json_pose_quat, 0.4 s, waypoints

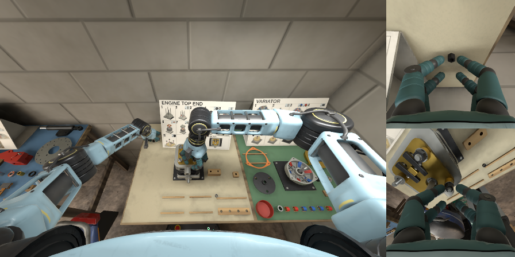R 354 1 1020, -14 10 -99, -60 -80 0, 18, tips 18 -18 131, 19 17 131, -19 17 131, -19 -17 131. L 605 259 825, 34 -1 -94, 2 100 0, 21, tips 19 19 131, 19 -19 131, -19 -19 131, -19 19 131. Base. Head 0 52. Camera 130 1 1527, 62 0 -79, 0 -100 0
{"right": {"position": [0.354, 0.001, 1.020], "rotation": [0.026, -0.946, 0.312, 0.080], "gripper": 0.018, "thumb": [0.018, -0.018, 0.131], "index": [0.019, 0.017, 0.131], "middle": [-0.019, 0.017, 0.131], "ring": [-0.019, -0.017, 0.131]}, "left": {"position": [0.605, 0.259, 0.825], "rotation": [0.172, 0.012, 0.985, -0.002], "gripper": 0.021, "thumb": [0.019, 0.019, 0.131], "index": [0.019, -0.019, 0.131], "middle": [-0.019, -0.019, 0.131], "ring": [-0.019, 0.019, 0.131]}, "base": [0.000, 0.000, 0.000], "head": [-0.001, 0.901]}

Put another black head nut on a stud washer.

{"right": {"position": [0.355, 0.001, 1.020], "gripper": 0.019, "ring": [-0.019, -0.016, 0.130]}, "left": {"position": [0.605, 0.259, 0.824], "rotation": [0.172, 0.012, 0.985, -0.001], "gripper": 0.000, "thumb": [0.019, 0.012, 0.131], "index": [0.019, -0.013, 0.131], "middle": [-0.019, -0.013, 0.131], "ring": [-0.019, 0.012, 0.131]}}
